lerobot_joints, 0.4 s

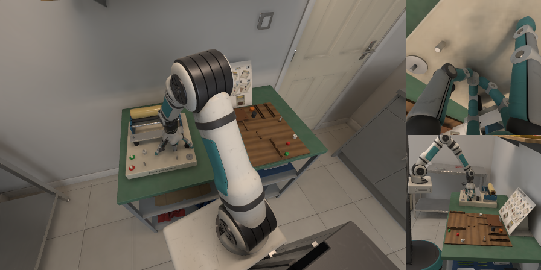R joints -6 30 115 -4 29 23, 563 43 73, 11 -3 -99, 96 -24 11, 16, tips 0 -15 146, 100 -32 140, 9 13 146, -10 13 146, -89 -29 145. Torso joints 697. Base. Camera 11 152 819, 57 -29 -77, -45 -89 0
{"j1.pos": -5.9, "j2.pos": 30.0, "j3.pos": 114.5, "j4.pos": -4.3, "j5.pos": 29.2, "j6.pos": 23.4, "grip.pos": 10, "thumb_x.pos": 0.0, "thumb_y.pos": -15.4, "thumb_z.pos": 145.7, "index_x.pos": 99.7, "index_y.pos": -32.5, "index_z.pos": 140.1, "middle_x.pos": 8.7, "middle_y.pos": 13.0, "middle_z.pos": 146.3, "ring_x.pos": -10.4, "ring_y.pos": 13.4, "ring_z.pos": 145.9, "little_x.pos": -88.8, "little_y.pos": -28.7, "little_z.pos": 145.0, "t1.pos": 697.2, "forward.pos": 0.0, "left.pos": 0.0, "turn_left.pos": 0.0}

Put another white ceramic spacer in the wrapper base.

{"j1.pos": -6.2, "j2.pos": 29.8, "j3.pos": 116.9, "j4.pos": -7.2, "j5.pos": 24.4, "j6.pos": 26.3, "grip.pos": 1, "thumb_x.pos": 0.0, "thumb_y.pos": -5.8, "thumb_z.pos": 141.3, "index_x.pos": 99.6, "index_y.pos": -32.4, "index_z.pos": 140.6, "middle_x.pos": 3.5, "middle_y.pos": 3.9, "middle_z.pos": 141.6, "ring_x.pos": -4.8, "ring_y.pos": 6.2, "ring_z.pos": 141.2, "little_x.pos": -89.7, "little_y.pos": -28.6, "little_z.pos": 145.0, "t1.pos": 697.2, "forward.pos": 0.0, "left.pos": 0.0, "turn_left.pos": 0.0}
